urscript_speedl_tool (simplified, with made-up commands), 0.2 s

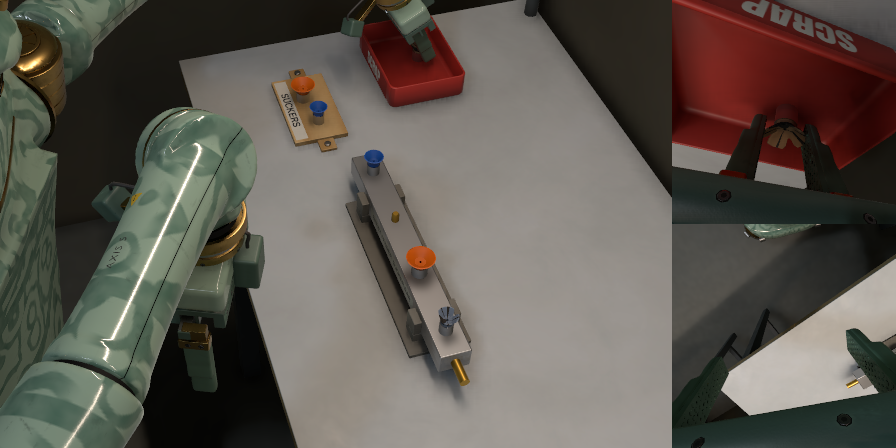R -100 733 525, 0 100 0, 11 0 99, 110. L 143 963 1224, 38 91 18, -40 -2 92, 33. Base. Camera 992, 1 75 66, 100 -1 0

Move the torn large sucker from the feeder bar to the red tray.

right: speedl(in_tool([0.000, 0.000, 0.000, 0.00, 0.00, 0.00]), a=5)
right: rq_move(0)
left: speedl(in_tool([0.000, 0.000, 0.000, 0.00, 0.00, 0.00]), a=5)
left: rq_move(139)
set_base([0.000, 0.000, 0.00])
